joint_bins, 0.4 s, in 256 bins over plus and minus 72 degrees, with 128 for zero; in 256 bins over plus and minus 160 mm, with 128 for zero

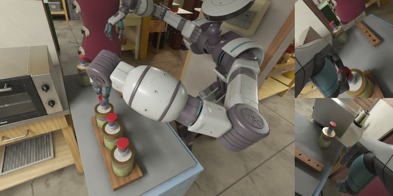R joints 134 79 -87 117 -95 70 -155, 657 -382 258, 1 -1 -100, 96 26 0, 47, tips 22 24 153, 34 91 155, 9 92 155. L joints 117 52 -75 88 111 -72 -40, 785 227 207, 2 -2 -100, -27 96 -2, 0, tips 24 -44 130, 27 -72 132, 8 -54 93. Torso joints 398. Camera 783 772 673, -27 -71 -64, -96 27 11

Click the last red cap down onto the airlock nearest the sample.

128 128 128 128 128 128 128 101 128 128 128 128 128 128 128 128 128 128 128 128 128 128 127 128 26 128 131 131 128 125 130 128 128 128 128
